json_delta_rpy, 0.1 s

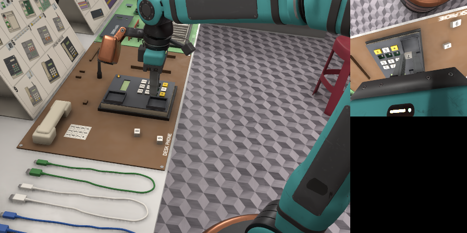R 486 -95 71, 0 0 -100, -34 94 0, 19. Camera 49 745 635, 33 -75 -57, -89 -45 8

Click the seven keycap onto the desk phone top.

{"arm": {"position": {"x": 3.4, "y": -6.7, "z": -4.9}, "grip": 0.00}}
